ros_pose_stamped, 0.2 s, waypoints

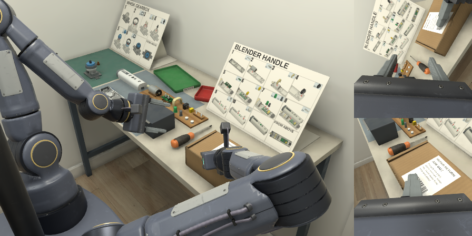R 517 4 93, 38 73 -57, 89 -46 0, 0. L 428 136 205, 87 -17 -47, -50 -34 -80, 70. Base. Camera -49 -554 766, 50 66 -56, 78 -62 -3
right_pose: {position: {x: 0.5167, y: 0.0041, z: 0.0927}, orientation: {x: -0.755, y: -0.462, z: -0.398, w: 0.241}}
right_gripper: {position: 0.0000}
left_pose: {position: {x: 0.4284, y: 0.1355, z: 0.2051}, orientation: {x: -0.675, y: 0.527, z: -0.461, w: 0.232}}
left_gripper: {position: 0.0696}
base: {forward: 0.0000, left: 0.0000, turn_left: 0.000}

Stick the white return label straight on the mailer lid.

right_pose: {position: {x: 0.5409, y: 0.0059, z: 0.0891}, orientation: {x: -0.757, y: -0.462, z: -0.393, w: 0.241}}
left_pose: {position: {x: 0.4288, y: 0.1352, z: 0.2051}, orientation: {x: -0.674, y: 0.527, z: -0.461, w: 0.233}}
base: {forward: 0.0000, left: 0.0001, turn_left: 0.000}
